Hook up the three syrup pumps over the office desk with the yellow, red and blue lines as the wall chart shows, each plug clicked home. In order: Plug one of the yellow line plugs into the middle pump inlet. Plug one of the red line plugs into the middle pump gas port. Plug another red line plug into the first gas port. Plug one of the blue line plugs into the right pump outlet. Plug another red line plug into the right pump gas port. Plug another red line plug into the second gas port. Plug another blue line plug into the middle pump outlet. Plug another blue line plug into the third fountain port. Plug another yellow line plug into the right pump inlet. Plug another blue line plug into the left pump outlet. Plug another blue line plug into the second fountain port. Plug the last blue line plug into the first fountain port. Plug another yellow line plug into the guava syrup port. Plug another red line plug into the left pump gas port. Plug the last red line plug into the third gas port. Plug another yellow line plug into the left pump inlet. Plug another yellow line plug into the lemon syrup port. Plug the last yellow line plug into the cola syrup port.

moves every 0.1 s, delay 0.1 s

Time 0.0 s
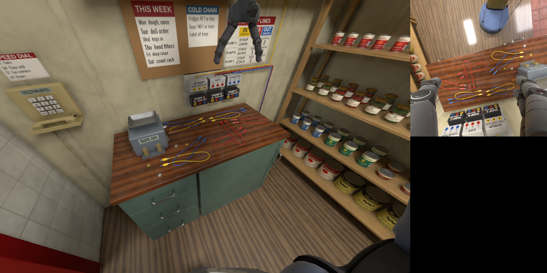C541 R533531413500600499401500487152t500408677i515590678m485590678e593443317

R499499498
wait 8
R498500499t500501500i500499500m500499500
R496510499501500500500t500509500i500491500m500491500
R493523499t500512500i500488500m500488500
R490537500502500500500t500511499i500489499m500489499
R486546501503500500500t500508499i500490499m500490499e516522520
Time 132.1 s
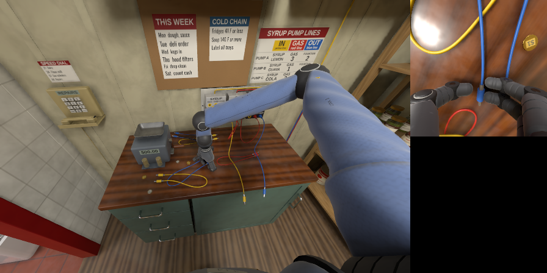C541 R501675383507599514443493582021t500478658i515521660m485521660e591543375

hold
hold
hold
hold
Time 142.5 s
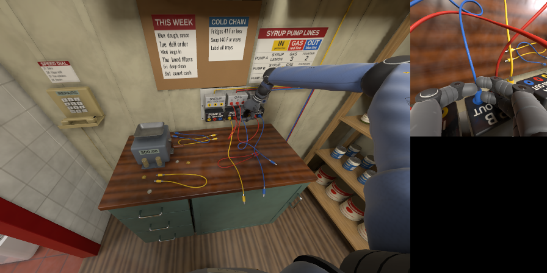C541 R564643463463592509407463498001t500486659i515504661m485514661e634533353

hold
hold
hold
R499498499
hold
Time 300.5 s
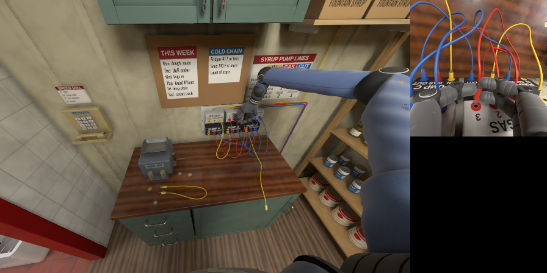C541 R565647458478597510404480482004t500485659i515511660m485513661e634540354

R498498503
R499498503
R499498503
R498498503
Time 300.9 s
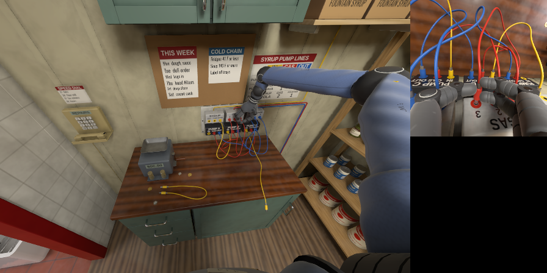C541 R565647459478597509404480481004t500485659i515511660m485513661e633540355

R498498504
R498498505t500516490i500488494m500486492
R498498505t500518488i500487492m500484491
R498499505t500519487i500485492m500483490
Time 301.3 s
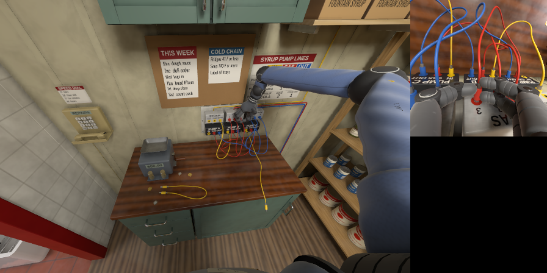C541 R565647461478597509404480481004t500485659i515511660m485513661e631540356

R498498506
R497498507m500482490
R497498508t500520487
R497498507
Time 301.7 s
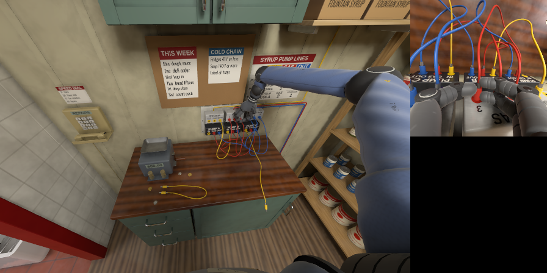C541 R564647463478597509404480481004t500485659i515510660m485513661e629540358

R498498504
R498498503
hold
hold
R499498499
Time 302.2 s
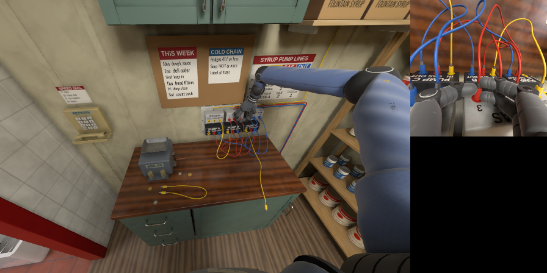C541 R565647464478597509404480481004t500485659i515510660m485513661e629541358

hold
hold
hold
R499497498
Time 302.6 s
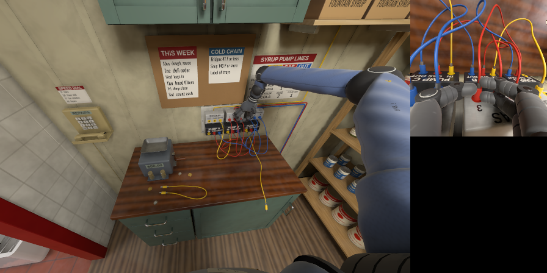C541 R565646463478597510404480481004t500485659i515510660m485513661e630540357

hold
R499498498
hold
Rt500520486i500485491
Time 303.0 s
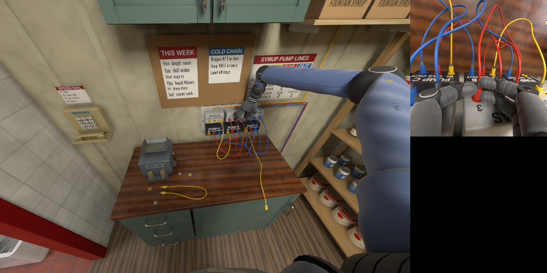C541 R565646462478597510404480481004t500485660i515510660m485513661e630540356

Rt500515489i500489493m500486492
Rt500504496i500500498m500497496
Rt500494500i500509500m500506499
Rt500492500i500511500m500508499
Rt500491501i500511501m500509500
Rt500496499i500505500m500505500
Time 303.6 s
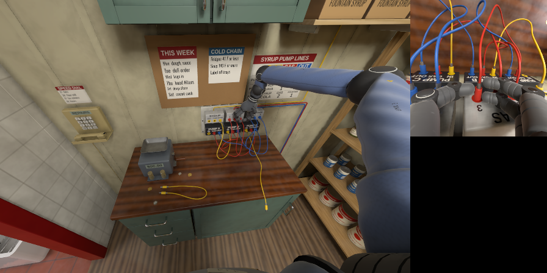C541 R565646462478597510404480481019t500478659i515520660m485520660e630540356

Rt500499499i500501500m500501500
R499498498i500499500
R501490496
R503480491
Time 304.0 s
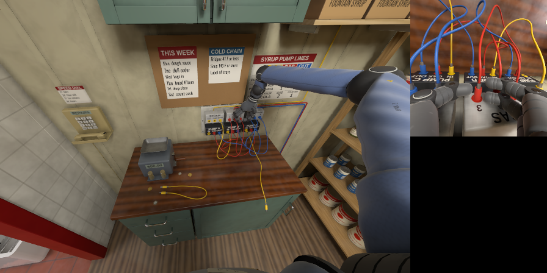C541 R565645462478597510404480481022t500477658i515521660m485521660e631540356

R500479476500497499500
R494484461500494499500
R480497455500490498500t500501500
R463510455500487498500e500501500
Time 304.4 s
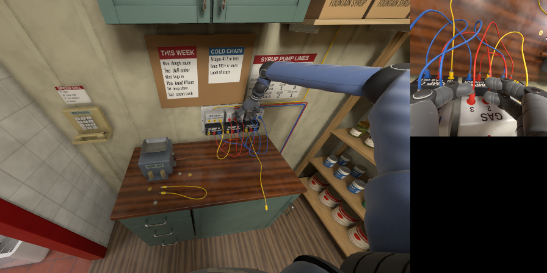C541 R562639448479597509406482473021t500477658i515521660m485521660e638537350

R452518458500485498500
R450520460500484498500
R450521461500484497500
R451520461501484498500e481506514
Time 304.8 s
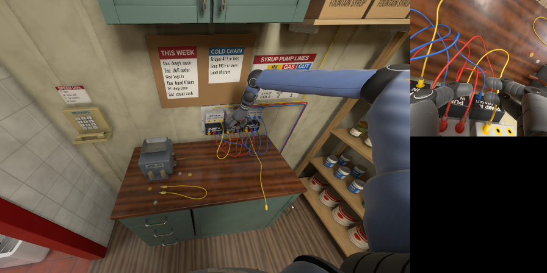C541 R545647433481598505412485454021t500478658i515521660m485521660e636538352

R450520460501484498500e481505514
R451519460501484498500e479507515
R450520461501484499500e474511517
R450520462502484499500e472509517
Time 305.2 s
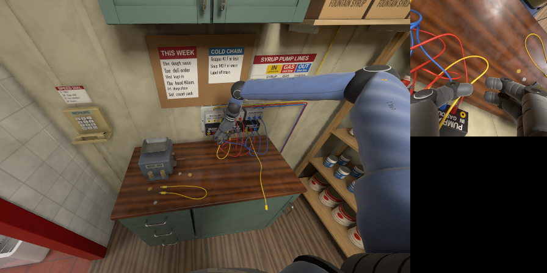C541 R521658414484599503427490432021t500478658i515521660m485521660e625541360

R451521462502485498500
R450520461502485499500
R451520461502484499500
R452520461502484499500e463510517
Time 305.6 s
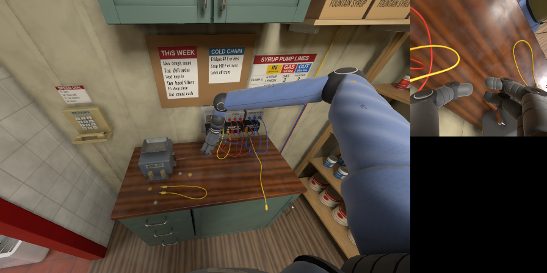C541 R503666400485599503443493418021t500478658i515521660m485521660e614544366

R451520461502484499500
R450520461502485499500
R450520461502485499500
R450520461503484500500e451514513
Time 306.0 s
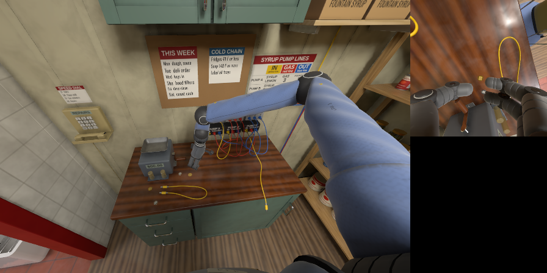C541 R482675384487599502463497407021t500478658i515521660m485521660e595549374

R451521461503484500500
R452521462503484500500
R452524462503484500500
R452525464503485500500e446521504
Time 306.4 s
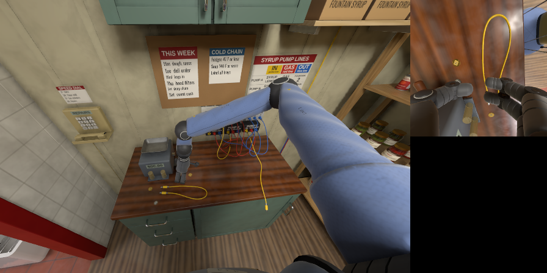C541 R459687365487599503490502401021t500478658i515521660m485521660e567558380

R457528469502487500500e450522501
R464529477502490501500e462523499
R476526486501494501500
R487521494
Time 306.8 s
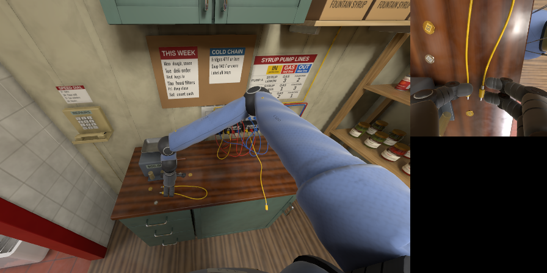C541 R444698356486599504505504400021t500478658i515521660m485521660e551564380

R495511499
R499504499
hold
R499499499
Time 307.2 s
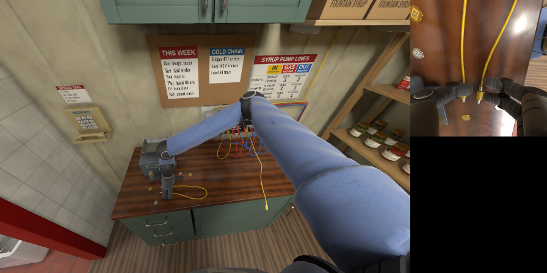C541 R442702355486599503505504400021t500478658i515521660m485521660e547569379

hold
R499499497500501500500
R499500495500503500500
R499501495500503500500
R497501496501502500500
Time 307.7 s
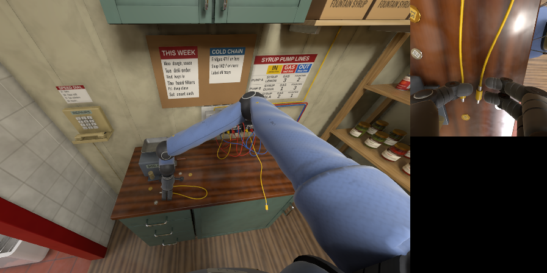C541 R442703354486599504503504400021t500478658i515521660m485521660e547570379

R496501497501502500500
R495502497
R494502498
R494502498500501500500
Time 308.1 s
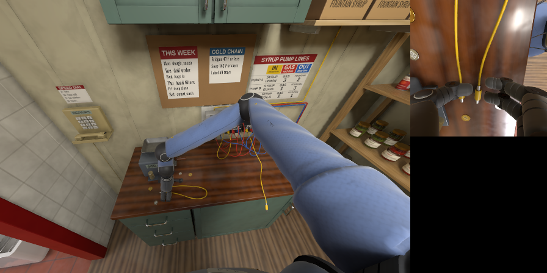C541 R441704354486599505501505400021t500478658i515521660m485521660e545571379

R494502498
R495502499
R495502499
R495502499
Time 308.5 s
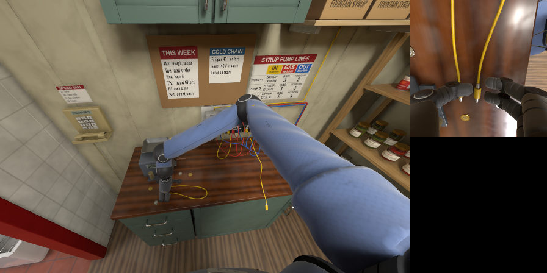C541 R439705354486599505500505400021t500478658i515521660m485521660e543572379

R496502498
R497502497499501500500
R498501495
R499500494499500500500
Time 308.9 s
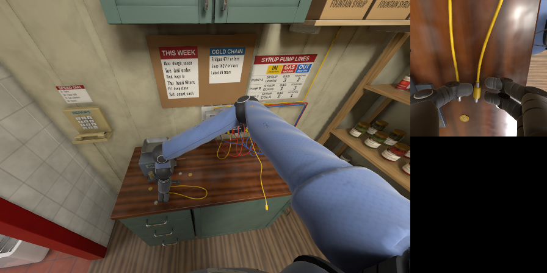C541 R437706353486599504499504400021t500478658i515521660m485521660e542574378

R499500494498500500500
R499500494498500499500
R499500494498500499500
R499500494498500500500
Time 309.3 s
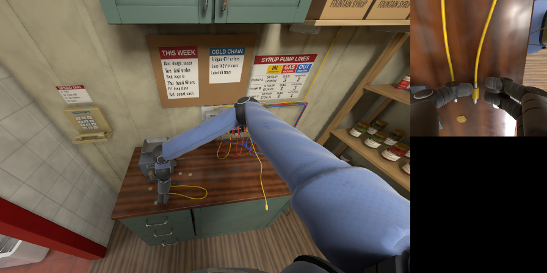C541 R437707351486599501499501400021t500478658i515521660m485521660e542575378

R499501494
R500501493499500500500
R500501494498500500500e501500500
R499501496
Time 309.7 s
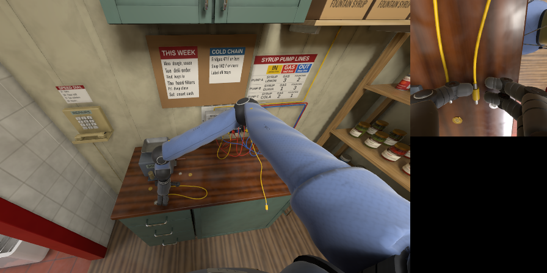C541 R437707349486599499499499400021t500478658i515521660m485521660e542576378

R499501498
R499502499
R499503500
R500504500i500500501
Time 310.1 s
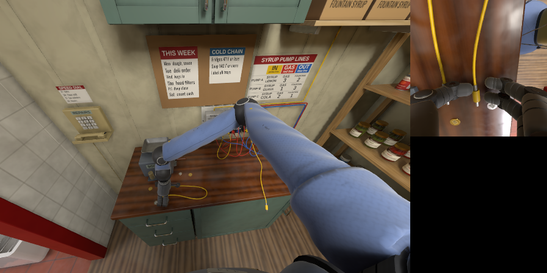C541 R437708348486599498499498400020t500478658i515521659m485521660e542576378

R499498499
hold
R499499499
hold
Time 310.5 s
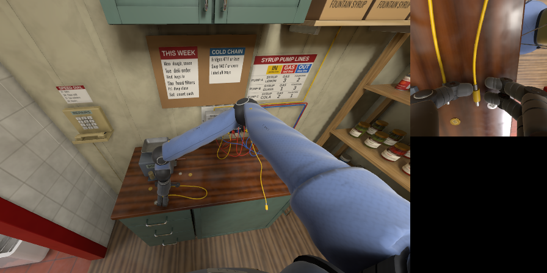C541 R437708348486599498499498400020t500478658i515521660m485521660e542576378

hold
hold
Rt500505500i500495500m500495500
hold
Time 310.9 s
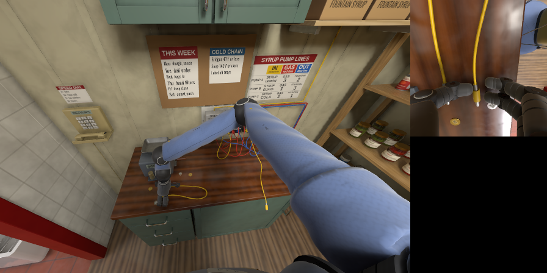C541 R437708348486599498499498400020t500478658i515521660m485521660e542576378

Rm500495500
Rt500503500i500496500m500495500
Rt500503500i500496500m500495500
Rt500498500i500496501m500499500
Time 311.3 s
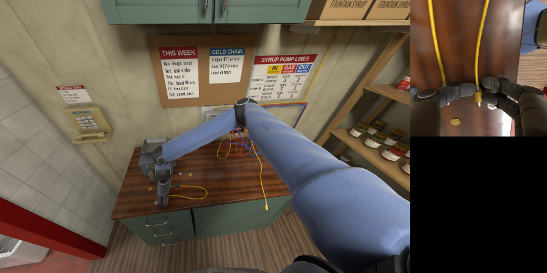C541 R437708348486599498499498400010t500483658i515516659m485516660e542576378

Ri500496501m500501500
Ri500495501
Ri500495500
Rt500503499i500499499m500497499
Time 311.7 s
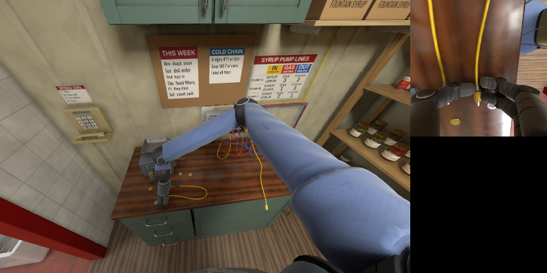C541 R437708348486599498499498400009t500481658i515511660m485515660e542576378

Rt500511495i500495496m500491496
Rt500517491i500490493m500486493
R501494499t500516491m500487493
R504482499t500516491i500490495m500486493
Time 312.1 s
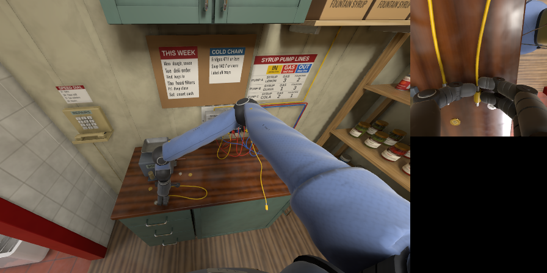C541 R437708348486599498499498400003t500484658i515507658m485514660e542576378

R507468499500501500500t500516490i500490495m500485493
R512454499499504500500t500516490
R516445499499507500500t500517489i500489494m500483492e522464504
R520441499499509500500t500518488i500488493m500482491e526460503
